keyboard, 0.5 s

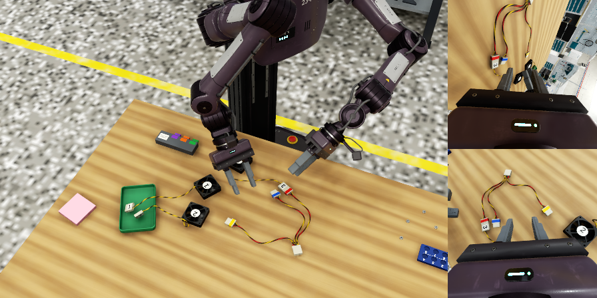R -5 1240 873, 34 72 -61, -89 4 -45, 40. L 136 1204 897, -72 53 -44, -33 -82 -47, 40. Camera 1308, -4 78 63, 100 5 0

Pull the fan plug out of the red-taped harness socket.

R> d67 f19 w39 q20 j2
